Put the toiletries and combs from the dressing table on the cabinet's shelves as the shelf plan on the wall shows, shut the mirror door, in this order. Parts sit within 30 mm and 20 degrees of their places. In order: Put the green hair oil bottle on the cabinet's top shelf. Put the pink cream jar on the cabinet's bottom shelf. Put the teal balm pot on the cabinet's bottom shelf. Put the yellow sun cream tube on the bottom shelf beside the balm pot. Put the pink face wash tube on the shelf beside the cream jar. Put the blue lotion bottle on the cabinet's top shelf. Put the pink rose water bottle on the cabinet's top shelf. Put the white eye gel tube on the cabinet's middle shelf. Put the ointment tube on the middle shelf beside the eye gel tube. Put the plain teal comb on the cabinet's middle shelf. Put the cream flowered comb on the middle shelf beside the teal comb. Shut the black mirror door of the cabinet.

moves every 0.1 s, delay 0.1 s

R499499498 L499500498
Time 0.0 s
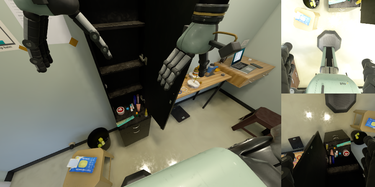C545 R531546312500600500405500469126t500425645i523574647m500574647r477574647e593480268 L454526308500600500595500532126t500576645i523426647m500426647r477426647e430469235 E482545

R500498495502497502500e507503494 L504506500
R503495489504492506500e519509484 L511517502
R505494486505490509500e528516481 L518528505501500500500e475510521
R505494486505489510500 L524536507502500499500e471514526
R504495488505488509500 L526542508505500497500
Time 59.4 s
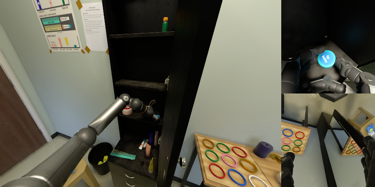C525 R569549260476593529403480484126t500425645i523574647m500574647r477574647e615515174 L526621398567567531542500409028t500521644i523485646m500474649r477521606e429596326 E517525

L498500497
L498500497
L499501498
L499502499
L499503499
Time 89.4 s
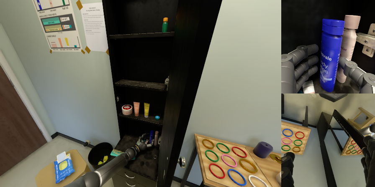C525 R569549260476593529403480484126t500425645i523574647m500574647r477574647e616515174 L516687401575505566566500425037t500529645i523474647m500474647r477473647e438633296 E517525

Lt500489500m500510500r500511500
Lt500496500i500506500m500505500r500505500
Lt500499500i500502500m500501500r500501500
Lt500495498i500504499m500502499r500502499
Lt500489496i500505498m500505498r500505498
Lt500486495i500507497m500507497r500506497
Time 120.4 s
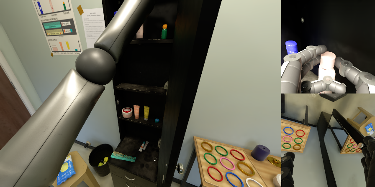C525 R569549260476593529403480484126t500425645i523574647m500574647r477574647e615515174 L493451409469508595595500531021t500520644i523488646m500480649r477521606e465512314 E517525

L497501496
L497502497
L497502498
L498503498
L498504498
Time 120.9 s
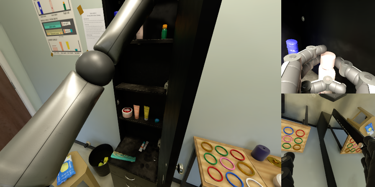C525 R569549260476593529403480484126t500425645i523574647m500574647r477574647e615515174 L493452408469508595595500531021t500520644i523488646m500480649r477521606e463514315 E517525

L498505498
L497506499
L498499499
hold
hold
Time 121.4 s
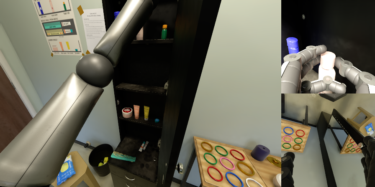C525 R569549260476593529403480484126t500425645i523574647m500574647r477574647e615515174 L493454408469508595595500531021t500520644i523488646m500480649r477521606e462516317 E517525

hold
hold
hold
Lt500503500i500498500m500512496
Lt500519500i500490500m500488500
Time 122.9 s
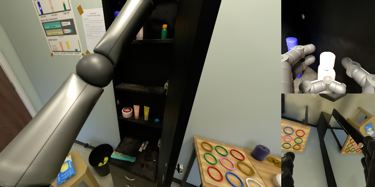C525 R569549260476593529403480484126t500425645i523574647m500574647r477574647e615515174 L493454408469508595595500531050t500535645i523467646m500467647r477521606e462515317 E517525

hold
hold
hold
hold
L497499498
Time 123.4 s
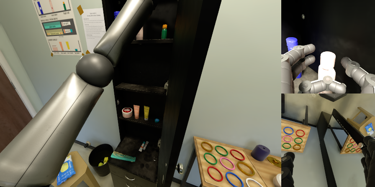C525 R569549260476593529403480484126t500425645i523574647m500574647r477574647e615515174 L493454408469508595595500531050t500535645i523467646m500467647r477521606e462515317 E517525

hold
hold
L497500499
hold
hold
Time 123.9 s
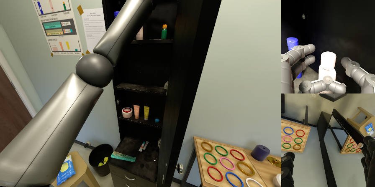C525 R569549260476593529403480484126t500425645i523574647m500574647r477574647e615515174 L493454408469508595595500531050t500535645i523467646m500467647r477521606e462516317 E517525

L496499489
L494499478
L490499469
L486499464
L485500464
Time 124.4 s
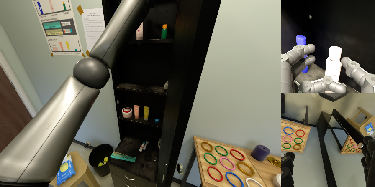C525 R569549260476593529403480484126t500425645i523574647m500574647r477574647e615515174 L490454398469508595595500531050t500535645i523467646m500467647r477521606e457518320 E517525

L485503468499500501500
L488508475499501502500
L490511482499501503500
L494508491
hold
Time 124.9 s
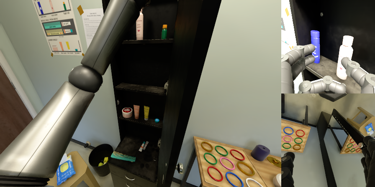C525 R569549260476593529403480484126t500425645i523574647m500574647r477574647e615515174 L485457385471508595596503529050t500535645i523467646m500467647r477521606e449524325 E517525

hold
hold
L498499498
hold
Lt500502500i500496501m500498500r500498506
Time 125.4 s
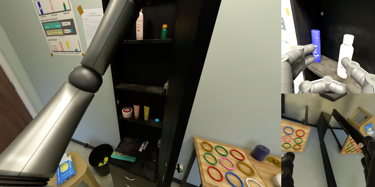C525 R569549260476593529403480484126t500425645i523574647m500574647r477574647e615515174 L485457384470508595595504529050t500535645i523467646m500467647r477521606e449525325 E517525

Lt500512503i500482502m500488502r500478530
Lt500523504i500461499m500474503r500436544
Lt500533501i500445489m500465500r500394524
Lt500530498i500449482m500470497r500397496
Li500471487r500431479
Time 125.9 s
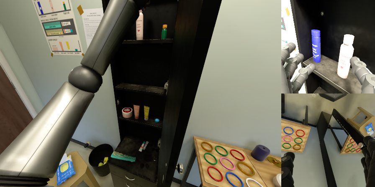C525 R569549260476593529403480484126t500425645i523574647m500574647r477574647e615515174 L485457384470508595595504529102t500558649i523422644m500438650r477446651e449525325 E517525

Lt500513497i500484489
Li500493494
Lr500496496
L498506497500502501500t500498499m500504500r500498498
L497518493499504504500t500494499m500507500
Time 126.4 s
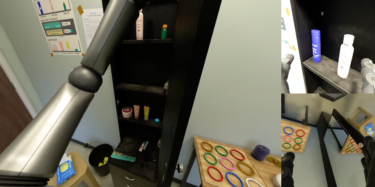C525 R569549260476593529403480484126t500425645i523574647m500574647r477574647e615515174 L485458384471508595596504529126t500575646i523400632m500426647r477399630e449525325 E517525

L496533492498505508500t500491499m500510500
L496544492498506511500t500490499m500510500
L497550493498507513500t500491500m500511500
L499552495498508515500t500492500m500511500e489552511
L500550496498509516500t500493500m500511500
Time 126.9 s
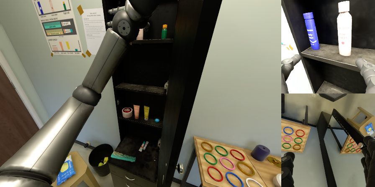C525 R569549260476593529403480484126t500425645i523574647m500574647r477574647e615515174 L485479381481506598596523517103t500562645i523400632m500442647r477398629e442543332 E517525

L500548497498509516500t500494500m500511500
L500545497499508516500t500493500m500512500
L499542497500508517500t500493500m500512500
L500541497500508517500t500492499m500512500
L500539498500507516500t500491499m500511500
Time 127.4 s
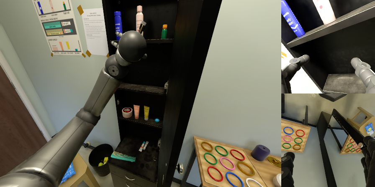C525 R569549260476593529403480484126t500425645i523574647m500574647r477574647e615515174 L486504379496504600585552502077t500553646i523400632m500459647r477398629e436570333 E517525

L500538498501507517500t500491500m500511500
L500537498501508517500t500491500m500505500
L499535498501507517500t500491500m500505500
L500534498502507517500t500491500
L500533498502507517500t500490500
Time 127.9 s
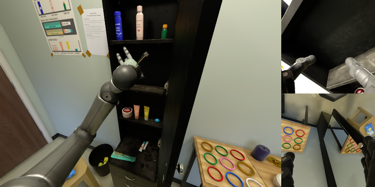C525 R569549260476593529403480484126t500425645i523574647m500574647r477574647e615515174 L487525379509503600563577492054t500542645i523400632m500470647r477398629e429592328 E517525

L499533498502507517500t500493500
L500533498502507517500t500493499i500498498m500513497r500502502
L500531498502506517500t500499500i500497497m500501500r500499500
L500531498502506517500t500497500
L500530498503506517500t500497500m500494501
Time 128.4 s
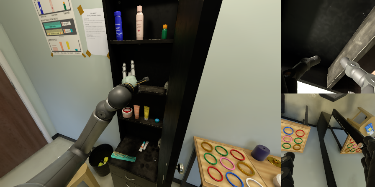C525 R569549260476593529403480484126t500425645i523574647m500574647r477574647e615515174 L488543378520504598534593489039t500533645i523401632m500476646r477398629e423610317 E517525

L500530498503507517500
L500529498502507517500
L500530499502506517500
L500529499503506518500e503520478
L500529498503507518500e507519478
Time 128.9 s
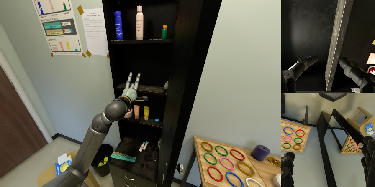C525 R569549260476593529403480484126t500425645i523574647m500574647r477574647e615515174 L489560378531508595500600491041t500531645i523401632m500472647r477397629e423626303 E517525

L500529498502507517500e507517479
L500529498502506517500e499511483
L501529498502507517500e491506488
L501529499502507517500e485502491
L500529499502507517500e480499493
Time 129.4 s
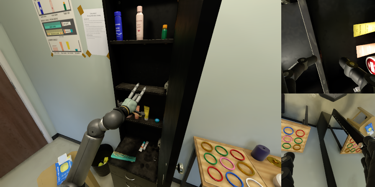C525 R569549260476593529403480484126t500425645i523574647m500574647r477574647e615515174 L490576377539515591467594498041t500531645i523401632m500472647r477397629e423633293 E517525

L501529499502508517500e479497494
L501529498501508517500
L501529498501508517500
L501530498501509517500
L501530499501509516500
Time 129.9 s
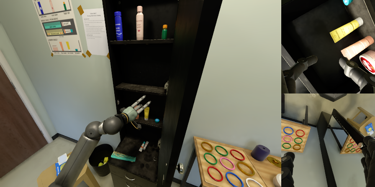C525 R569549260476593529403480484126t500425645i523574647m500574647r477574647e616515174 L490592376545527585439579508041t500531645i523401632m500472647r477397629e412632290 E517525

L501530499501509516500
L501530498501509516500
L501530498501510516500
L501531498501510516500
L501531499501511516500
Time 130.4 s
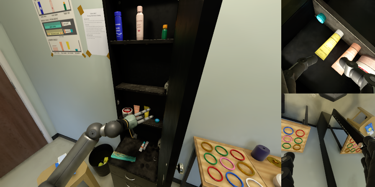C525 R569549260476593529403480484126t500425645i523574647m500574647r477574647e616515174 L491610376550540577421557522041t500531645i523401632m500472647r477397629e404629289 E517525

L501532499500511515500
L501532499500511514500
L502534498499512514500
L502534498499513514500
L502535499499513514500
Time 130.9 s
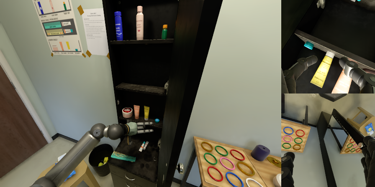C525 R569549260476593529403480484126t500425645i523574647m500574647r477574647e616515174 L492628375552554566415534540041t500531645i523401632m500472647r477397629e399626290 E517525

L502537500499514513500
L503538501499514513500
L503540502499514512500
L505541504499515511500
L506544507498516511500
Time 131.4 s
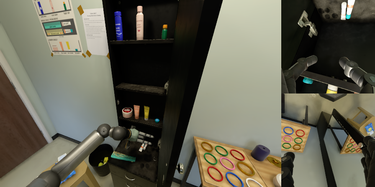C525 R569549260477593529403480484126t500425645i523574647m500574647r477574647e616515174 L494650376553568551422515561041t500531645i523401632m500472647r477397629e400623293 E517525

L508546511498516510500
L510547514498516508500
L511547517499515507500
L512543520499513506500
L512538521499510505500
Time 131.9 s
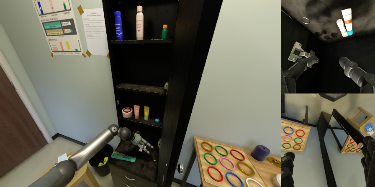C525 R569549260477593529403480484126t500425645i523574647m500574647r477574647e616515174 L499676383553578532442506581041t500531645i523401632m500472647r477397629e410622302 E517525

L510531519499506503500
L506522513500503502500
L502509505
hold
hold
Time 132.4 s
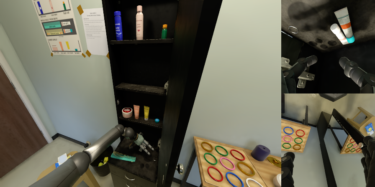C525 R569549260476593529403480484126t500425645i523574647m500574647r477574647e615515174 L503688390553581527449505586041t500531645i523401632m500472647r477397629e423619310 E517525

hold
hold
L500499500
L501499501
hold
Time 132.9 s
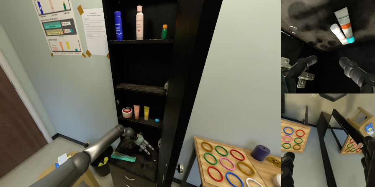C525 R569549260476593529403480484126t500425645i523574647m500574647r477574647e616515174 L503688390552581527449504586041t500531645i523401632m500472647r477397629e423619310 E517525

L501499499
hold
hold
L504511506
L509523512
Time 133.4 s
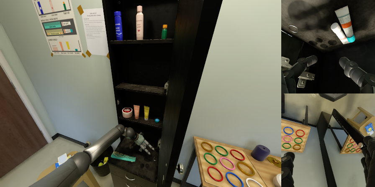C525 R569549260476593529403480484126t500425645i523574647m500574647r477574647e616515174 L504688391552581527449504586041t500531645i523401632m500472647r477397629e423619310 E517525

L512528513
L510526511
L508522508
L506516505
L503508502
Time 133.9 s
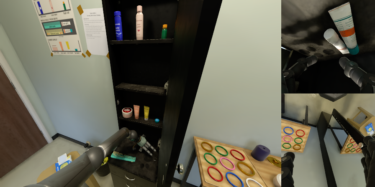C525 R569549260476593529403480484126t500425645i523574647m500574647r477574647e615515174 L509702397553581527449505586041t500531645i523401632m500472647r477397629e438616314 E517525

hold
hold
hold
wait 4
L499500499
L499502499
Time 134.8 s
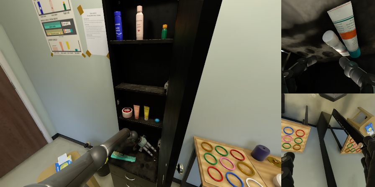C525 R569549260476593529403480484126t500425645i523574647m500574647r477574647e615515174 L510703397552581527449505586041t500531645i523401632m500472647r477397629e442615315 E517525

L499503499
L499503499
L500503499
L500504499
L500504499
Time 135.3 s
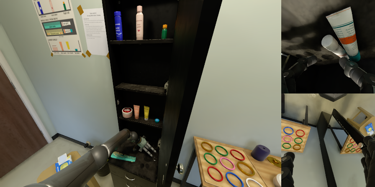C525 R569549260476593529403480484126t500425645i523574647m500574647r477574647e615515174 L509706397552581527449505586041t500531645i523401632m500472647r477397629e444615315 E517525

L499499499
hold
hold
L499498498
hold
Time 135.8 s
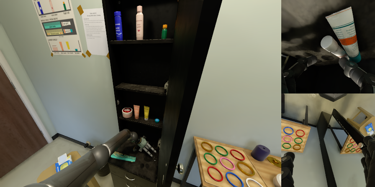C525 R569549260476593529403480484126t500425645i523574647m500574647r477574647e615515174 L509706397552581527449504586041t500530645i523401632m500472647r477397629e445614316 E517525

hold
hold
L500499499
L500500499
L499501499
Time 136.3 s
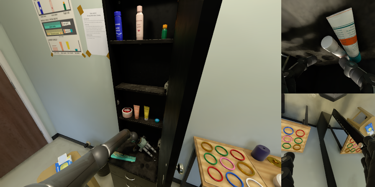C525 R569549260476593529403480484126t500425645i523574647m500574647r477574647e615515174 L509706397552581527449505586041t500530645i523401632m500472647r477397629e444615316 E517525

L498501496
L497501493
L496500489
L495501486
L494501485
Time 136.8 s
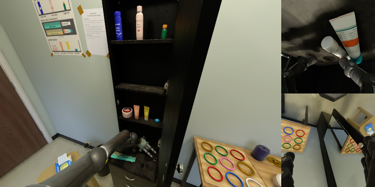C525 R569549260476593529403480484126t500425645i523574647m500574647r477574647e615515174 L509706395552581528449504586041t500531645i523401632m500472647r477397629e441617314 E517525

L494501484
L494500484
L494500484t500499501
L494501483
L494501484
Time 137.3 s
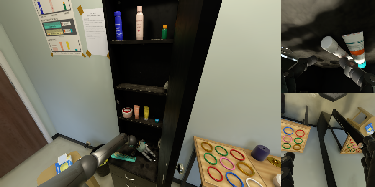C525 R569549260476593529403480484126t500425645i523574647m500574647r477574647e616515174 L506706388552581528449504586041t500531645i523401632m500472647r477397629e431623308 E517525

L495501484
L495501486
L495501488t500498499
L496501490
L498501493
